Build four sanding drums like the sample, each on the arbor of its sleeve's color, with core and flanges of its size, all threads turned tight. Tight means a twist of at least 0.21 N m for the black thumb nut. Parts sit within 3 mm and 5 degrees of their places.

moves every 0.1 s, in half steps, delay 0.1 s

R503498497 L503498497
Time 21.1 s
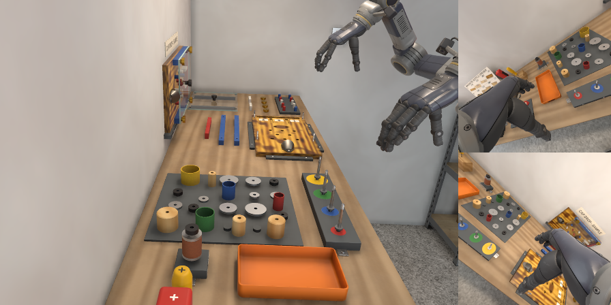C524 R586557541500600500401500486096t515488623i521606624m504606625r487607622l472604602e659555583 L590568420500600500599500514096t515512623i521394624m504394625r487393622l472396602e655560469

B503501501
B511504503
B522508506
L495504493 B532512509
B540515511
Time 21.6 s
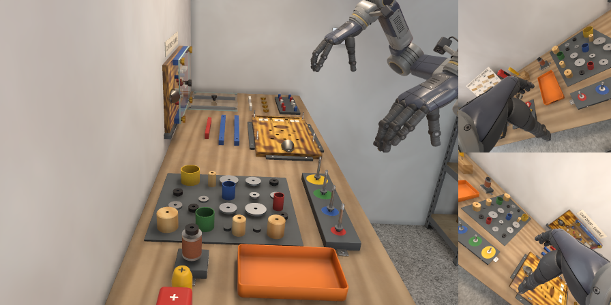C524 R580557537500600499401500485096t515488623i521606624m504606625r487607622l472604602e653555580 L586567415500600499599500515096t515512623i521394624m504394625r487393622l472396602e650560466

B546518513
B550519514
B552519515
B551519514
R506498502 B547518513
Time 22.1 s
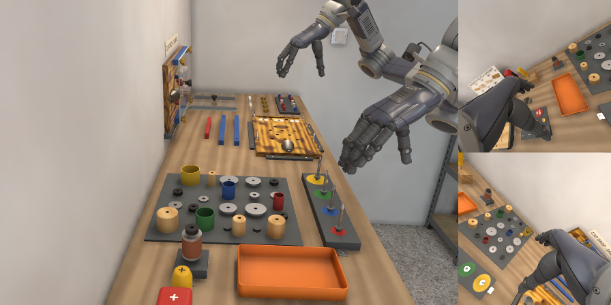C524 R550557515500600500402500480096t515488623i521606624m504606625r487607622l472604602e623555563 L563568394500600500598500520096t515512623i521394624m504394625r487393622l472396602e627560450

B542516512
B535513510
B526509507
B515505505
hold
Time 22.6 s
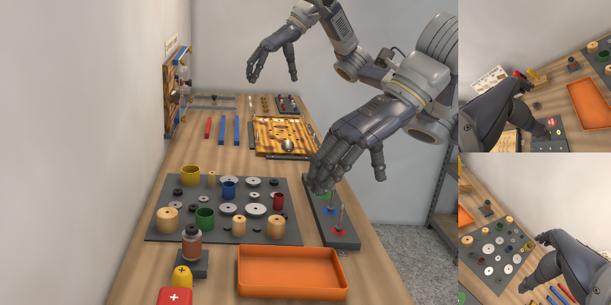C524 R530557499501600500403501476096t515488623i521606624m504606625r487607622l472604602e600555549 L547568378501600500597499524096t515512623i521394624m504394625r487393622l472396602e608560435

hold
hold
hold
hold
hold
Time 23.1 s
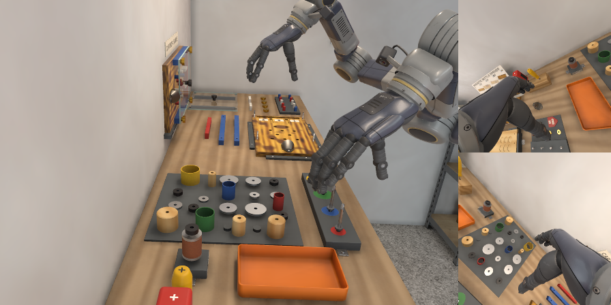C524 R531557499500600500403500476096t515488623i521606624m504606625r487607622l472604602e599555548 L548568379500600500597500524096t515512623i521394624m504394625r487393622l472396602e607560435

hold
hold
L506498499
R504492498e498494499 L504492498e498494499
R501478496e496478499 L503478497e497480497
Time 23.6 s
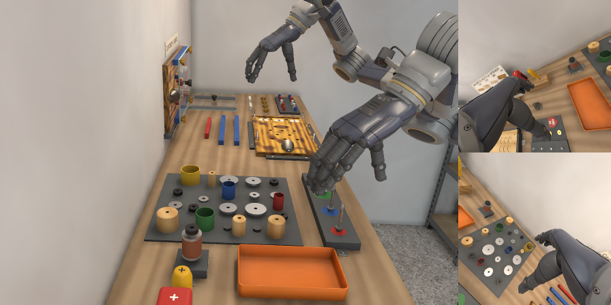C524 R530557499500600500403500476096t515488623i521606624m504606625r487607622l472604602e598555548 L548568378500600500597500524096t515512623i521394624m504394625r487393622l472396602e607560434

R501462496e496462499 L501462498e498462499
R504452498e498456499 L503454497e498454499
R506450499e497458497 L504452498e497458497
R503458500e494462498 L504458498e497462497
R501470498e500468500 L501470498e499468502
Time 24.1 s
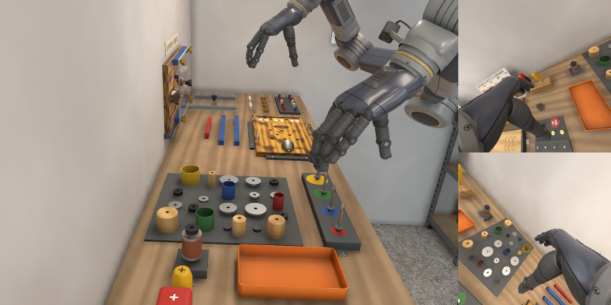C524 R530546499500600500403500476096t515488623i521606624m504606625r487607622l472604602e598546547 L548557378500600500597500524096t515512623i521394624m504394625r487393622l472396602e606551434

R501486498e502482501 L501488498e503482503
hold
hold
hold
hold
hold
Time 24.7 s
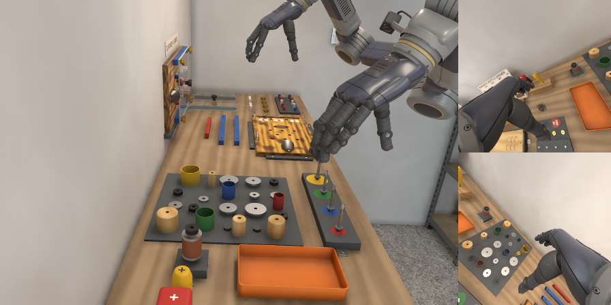C524 R530544499500600500403500476096t515488623i521606624m504606625r487607622l472604602e598541548 L547554378500600500597500524096t515512623i521394624m504394625r487393622l472396602e607546434

R500494497499500502500
R485484496498500506500e485504493 L504498498
R464472496497498513500e469514485
R446460497494498521500e455522476
R429454499493500525500e450522469
R416452501490502525500e438524459
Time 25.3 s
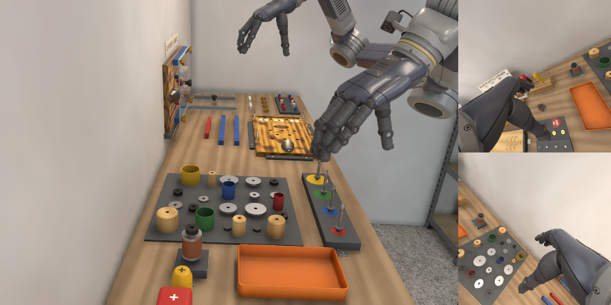C524 R522538498491600497404491475096t515488623i521606624m504606625r487607622l472604602e592544545 L547554378500600500597500524096t515512623i521394624m504394625r487393622l472396602e607546434

R407458504488504524500e429532445
R397472503489504522500e423536430
R392496502492506516500e427542419
R393526495492506509500e433542412
R396562485496506499500e440546402
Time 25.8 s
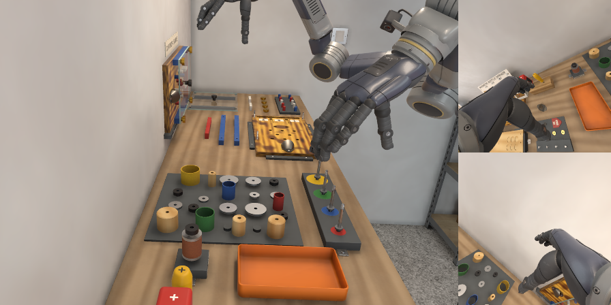C524 R494530499472595487407470480096t515488623i521606624m504606625r487607622l472604602e574552528 L547554378500600500597500524096t515512623i521394624m504394625r487393622l472396602e607546434

R403592470499504492500e448544396
R416618454504500485500e458540396
R434632441511494480500e471536399
R456636430515490479500e482532408
R475632426516488480500e489530416
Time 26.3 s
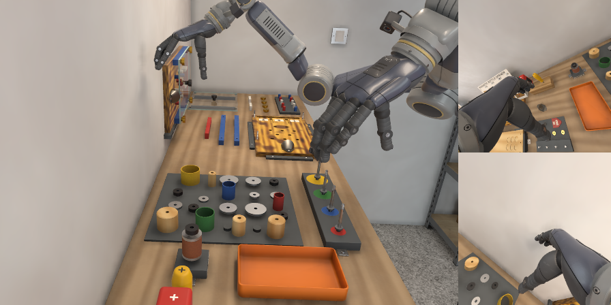C524 R469557490482598488404480480096t515488623i521606624m504606625r487607622l472604602e561563501 L547554378500600500597500524096t515512623i521394624m504394625r487393622l472396602e607546435

R490618430515488481500e496526429
R500596440513488485500e499518445
R504566457509492489500e500510462
R505536475505496494500e501504477
R503512490503498500500
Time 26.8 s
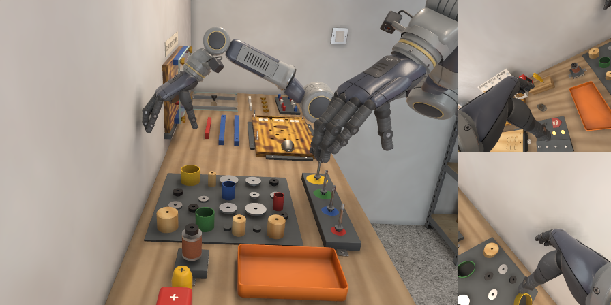C524 R466586474499600499405499469096t515488623i521606624m504606625r487607622l472604602e560569484 L547554378500600500597500524096t515512623i521394624m504394625r487393622l472396602e607546435

hold
hold
R504496498500500500500
hold
Ri499500500m500493500r500499500
Ri497500500m500467494r500480501l501492504
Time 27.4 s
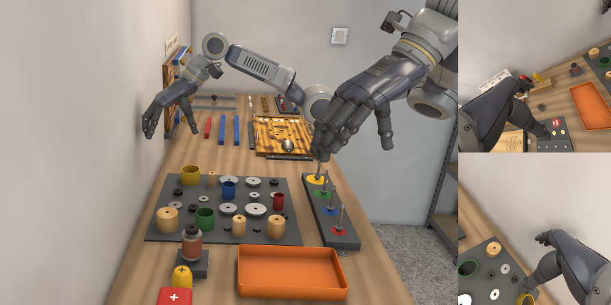C524 R466588473500600500405500468096t515488623i521606624m504606625r487607622l472604602e560570483 L547554378500600500597500524096t515512623i521394624m504394625r487393622l472396602e607546435

Ri495500500m501445473r501448487l503463506
Ri495500500m502449457r502437457l507439486
Rm502472461r502458447l506447460
Rr502486461l505474456
Rm500497492r501499487
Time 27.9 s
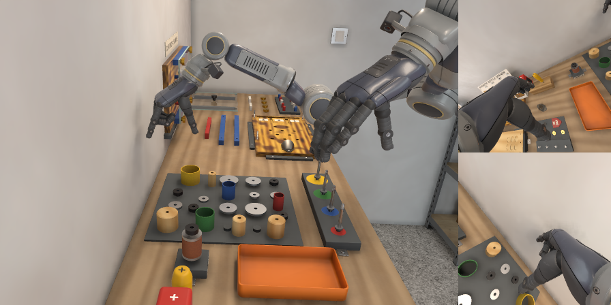C524 R466588473500600500405500468072t515488623i515605624m506544582r489540575l479539579e560569483 L547554378500600500597500524096t515512623i521394624m504394625r487393622l472396602e607546435

Rm500500494r500500498
Rr500500498
R504504498t500505502i500489502r500501497l500500496
R504524498t500512501i500483498
R504548498i500484496
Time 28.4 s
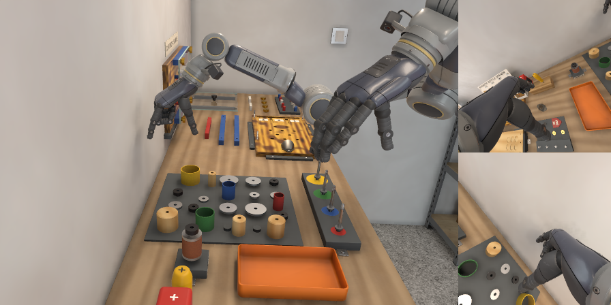C524 R466589473500600500405500468066t515490624i515599625m506544574r490540567l479539561e560570483 L547554378500600500597500524096t515512623i521394624m504394625r487393622l472396602e607546435

R506572499t500511499i500488488
R506586499t500510494i501489485
R504592498t500512487i500496492
R504590498t500511484i500497494
R504580498t501511493i501496497r500500499
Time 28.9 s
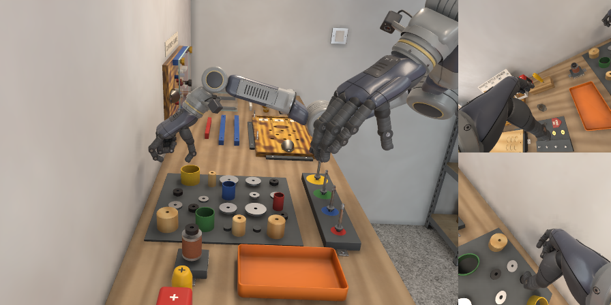C524 R467611473500600500405500468036t516511616i516579610m506544574r490540566l479539560e564580483 L547554378500600500597500524096t515512623i521394624m504394625r487393622l472396602e607546435

R506566499t499497504i500500499
R504546498t500501497i500500499
R504526498t500507496i501493497m500500499r500500499l500500499
R504508498t501520492i503483494m500500497r500500497l500500497
Rt500499498i500502501m500500501r500500501l500501500
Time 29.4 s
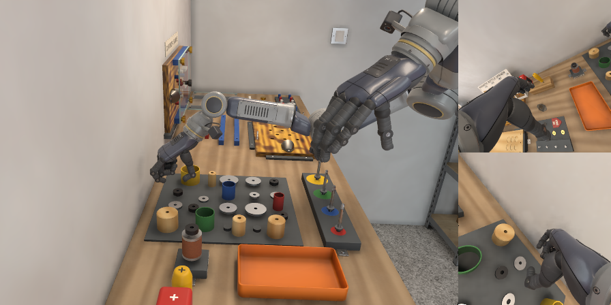C524 R467625473500600500405500468024t516520609i517573606m506544574r490540565l479539559e567586482 L547554378500600500597500524096t515512623i521394624m504394625r487393622l472396602e607546435

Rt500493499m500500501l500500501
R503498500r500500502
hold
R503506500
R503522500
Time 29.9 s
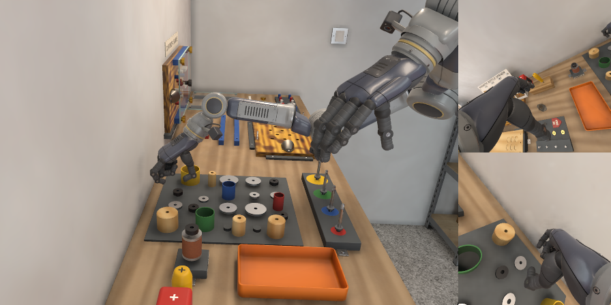C524 R467625473500600500405500468029t516516607i516578608m506544574r490540566l478539559e567586482 L547554378500600500597500524096t515512623i521394624m504394625r487393622l472396602e607546435

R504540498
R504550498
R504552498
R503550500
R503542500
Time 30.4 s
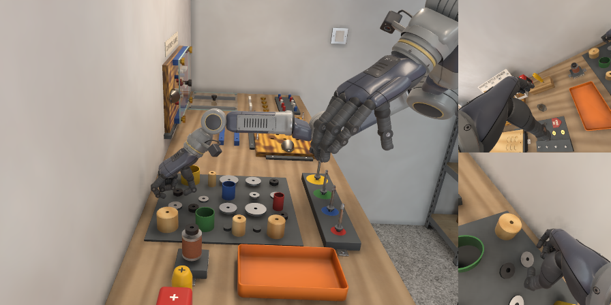C524 R467638473500600500405500468029t516516607i516578608m506544574r490540566l478539559e568587482 L547554378500600500597500524096t515512623i521394624m504394625r487393622l472396602e607546435

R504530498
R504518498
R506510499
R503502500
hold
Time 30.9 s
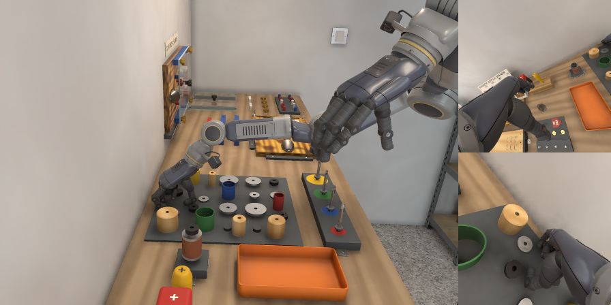C524 R467644473500600500405500468029t516516607i516578608m506544574r490540566l478539559e568587482 L547554378500600500597500524096t515512623i521394624m504394625r487393622l472396602e607546435

hold
hold
R504488498500508500500
R504474498500518500500i499500500
R504458498500528500500
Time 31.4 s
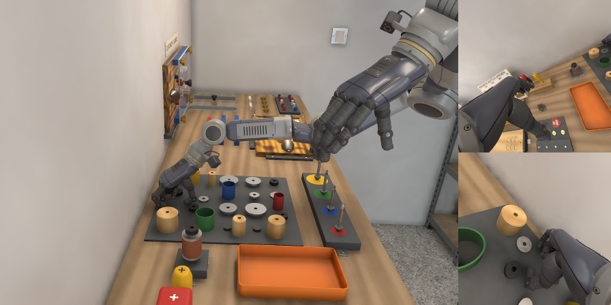C524 R467643473500600500404500472029t516516607i516578608m506544574r490540566l478539559e569588482 L547554378500600500597500524096t515512623i521394624m504394625r487393622l472396602e607546435

R504448498500534500500
R504444498500536500500
R502444494500536500500
R501450486500538500500
R500458472500536500500
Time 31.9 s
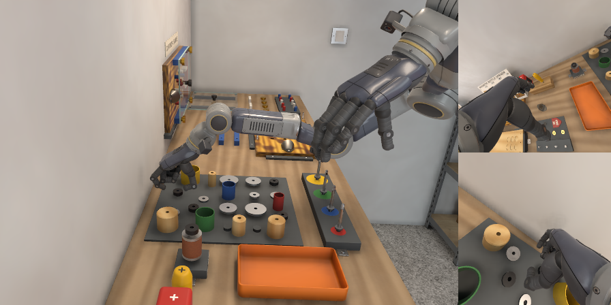C524 R467630472500600500400500504029t516516607i516578608m506544574r490540566l478539559e570590479 L548554378500600500597500524096t515512623i521394624m504394625r487393622l472396602e607546435

R501474464500532500500
R500488462502528501500
R501494470500522500500
R502496481500514500500
R502498491
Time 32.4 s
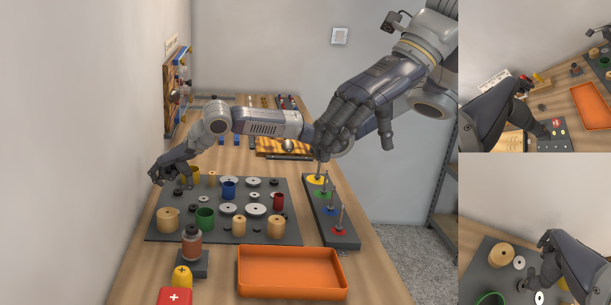C524 R466625464500600500405500530029t516516607i516578608m506544574r490540566l478539559e569587473 L547554378500600500597500524096t515512623i521394624m504394625r487393622l472396602e607546435

hold
hold
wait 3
R507498498
hold
R505496497
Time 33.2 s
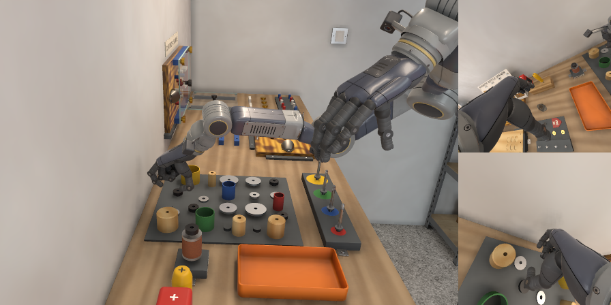C524 R466625464500600500405500531029t516516607i516578608m506544574r490540566l478539559e568586472 L547554378500600500597500524096t515512623i521394624m504394625r487393622l472396602e607546435

R504496498
hold
hold
R503516500
R503536500
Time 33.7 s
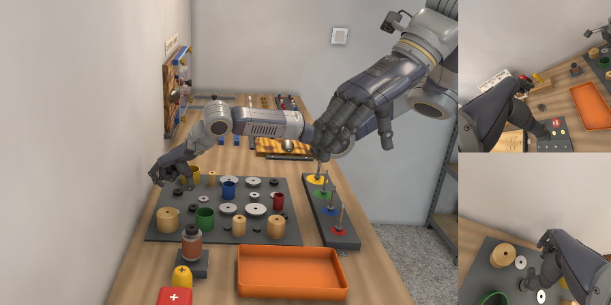C524 R467625463500600500405500531029t516516607i516578608m506544574r490540566l478539559e569587472 L547554378500600500597500524096t515512623i521394624m504394625r487393622l472396602e607546435

R503548500
R503554500
R503554500
R503546500
R501532498500500500500
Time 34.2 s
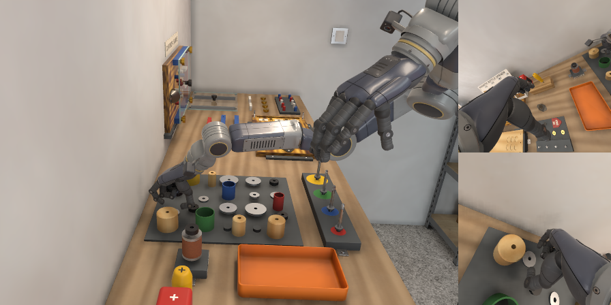C524 R467639464500600500405500531029t516516607i516578608m506544574r490540566l478539559e569588472 L547554378500600500597500524096t515512623i521394624m504394625r487393622l472396602e607546435

R503522497
R504512498
R506506499
hold
R503500500
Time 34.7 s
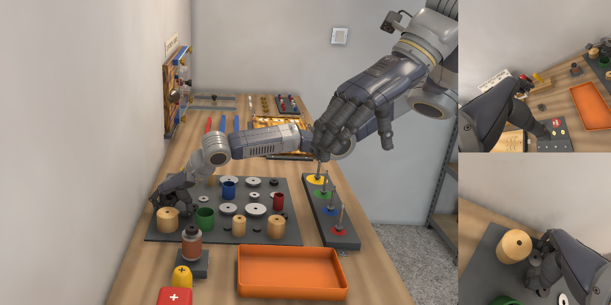C524 R466644463500600500405500531029t516516607i516578608m506544574r490540566l478539559e569588472 L547554378500600500597500524096t515512623i521394624m504394625r487393622l472396602e607546435

hold
hold
Rt500502499i501496500
Rt501510499i501495500
Rt501505499
Rt500504500i500495500
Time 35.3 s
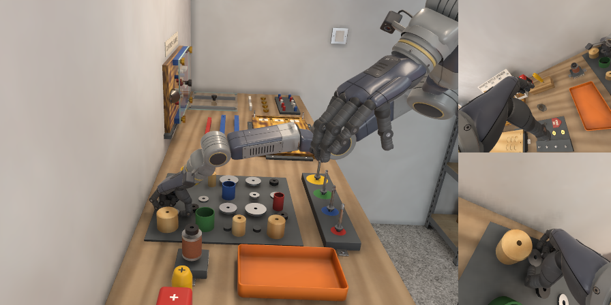C524 R466644464500600500405500531022t517521606i517574607m506544574r490540566l478539559e569587472 L547554378500600500597500524096t515512623i521394624m504394625r487393622l472396602e607546435

Ri500495500
hold
Rt500497500i500500501
Rt500500499i500498499m500500499r500500499l501500499
Rt501503499i501496499m500500497r500500497l501500497
Rt501506499i501494498
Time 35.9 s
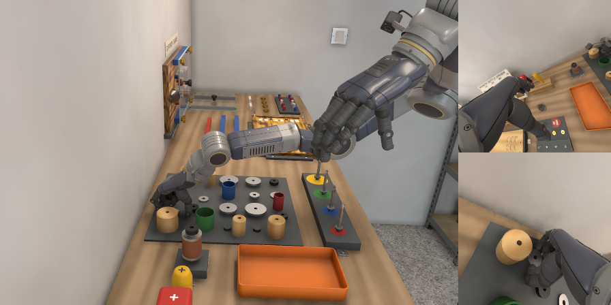C524 R466644464500600500405500531021t516521606i517570607m506544574r490540566l479539559e569587472 L548554378500600500597500524096t515512623i521394624m504394625r487393622l472396602e607546435

Rm500500497r500500497l501500497
Rt500505499i501494499m500500497r500500497l501501497
Rm500500497r500500497
Rm500500497r500500497l500500498
Rm500500497r500500497l500500498
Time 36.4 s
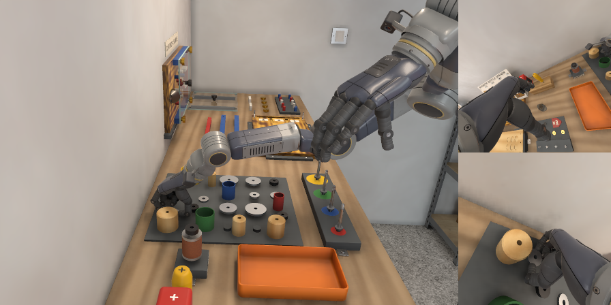C524 R466644464500600500405500531018t517523607i517569607m506544569r490540561l480540555e569587472 L548554378500600500597500524096t515512623i521394624m504394625r487393622l472396602e607546435

L501498498
R503492500m501500497r500501498l500501498e497486500 L501490498e497492497
R503476500e497472500 L503476500e497480497
R503458500e497460500 L504462498e497466497
R506448499m500501498r499501499l500501499e498456499 L505452497e495456496
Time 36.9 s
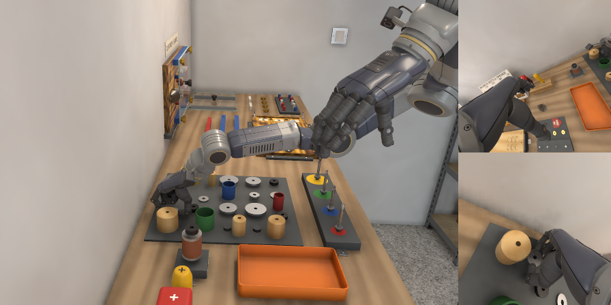C524 R466642464500600500405500531018t517523607i517569608m507544564r491541558l479540552e569585472 L547552378500600500597500524096t515512623i521394624m504394625r487393622l472396602e607544434

R506446499e498454499 L504448498e495452496
R504452498e496452499 L504454498e497458497
R504456498r500501499l500501500e496454499 L503458497e497460497
R503460500e496454499 L501462498e497462497
R504460498e497454497 L503462500e498462499
